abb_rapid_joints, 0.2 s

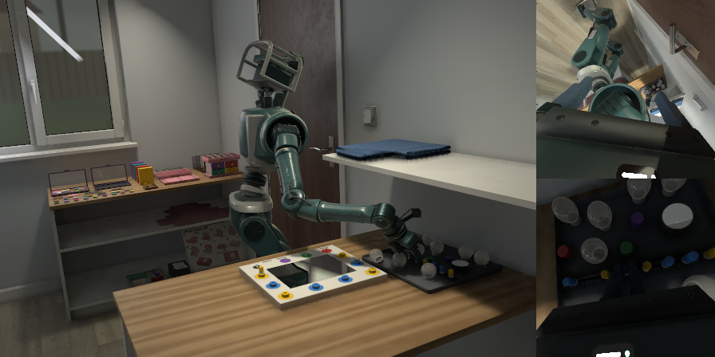R joints -10 48 36 69 -103 71 -62, 382 -630 31, 61 18 -77, 29 -96 1, 12. L joints 153 -6 76 125 20 105 126, 101 362 418, 14 -57 -81, 84 -37 40, 110. Torso joints 381. Base. Camera -273 -1961 618, 14 97 -21, 99 -15 -6
T_ROB_R: MoveAbsJ [-9.8,47.7,35.9,69.0,-102.7,70.6,-61.9], vmax, fine, tool0;
T_ROB_R: g_MoveTo 12.5;
T_ROB_L: MoveAbsJ [152.9,-6.0,76.0,125.4,19.7,104.6,125.6], vmax, fine, tool0;
T_ROB_L: g_MoveTo 110.0;
Set_torso [381.1];
Set_base [0.0,0.0,0.0];

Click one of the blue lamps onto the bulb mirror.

T_ROB_R: MoveAbsJ [-11.4,48.8,37.4,71.8,-102.2,72.0,-59.5], vmax, fine, tool0;
T_ROB_R: g_MoveTo 0.5;
T_ROB_L: MoveAbsJ [152.9,-5.9,76.0,125.3,19.7,104.5,125.6], vmax, fine, tool0;
